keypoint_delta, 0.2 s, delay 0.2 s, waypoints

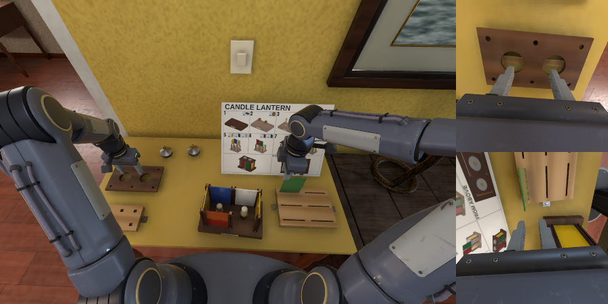R 191 550 352, 0 100 0, -5 0 -100, 22. L -380 656 428, 0 100 0, -100 0 4, 60. Base. Camera 1528, 0 78 62, 100 0 0

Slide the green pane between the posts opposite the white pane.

R550580509500500499500500499 L499501500 B499500500
